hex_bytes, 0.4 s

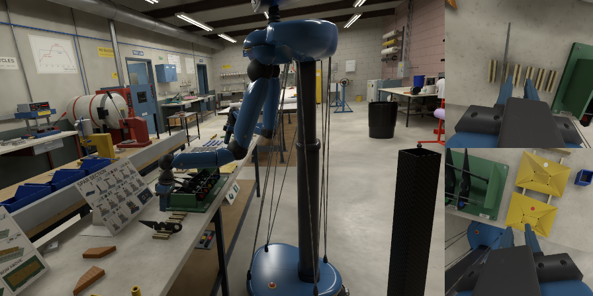R -10 431 1832, -33 94 -6, -17 0 99, 26. L -316 544 1113, -20 98 6, 27 0 96, 27. Base. Camera 1434, -2 25 97, 100 9 0

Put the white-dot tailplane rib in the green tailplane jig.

800800800800800800B9580F6B0815800800800B7B800800800
